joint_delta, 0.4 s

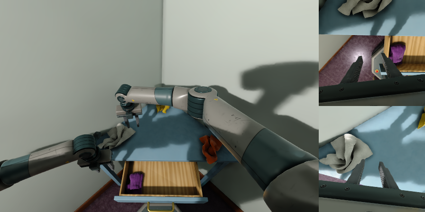R joints 69 -7 -95 65 -109 80 -114, 586 158 907, 1 0 -100, 16 -99 0, 45. L joints 24 55 -62 131 -135 89 -105, 352 276 862, 0 0 -100, 15 -99 0, 60. Torso joints 874. Base. Head 0 49. Camera 134 3 1596, 66 0 -75, 0 -100 0

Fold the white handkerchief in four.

R498505505497498503551500 L498495529487520514584494 B500500500
